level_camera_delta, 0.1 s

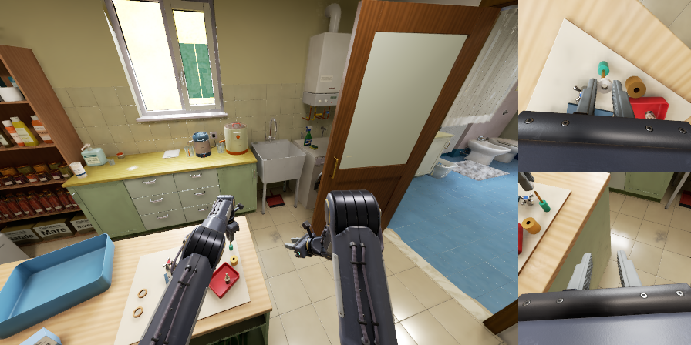R 144 683 522, -51 64 58, 75 0 66, 34. L -147 719 582, 0 100 0, 71 0 -70, 20. Base. Camera 822, 0 51 86, 100 0 0

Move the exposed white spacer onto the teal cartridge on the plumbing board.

R500500500500500500500 L500505501500500500497 B500500500
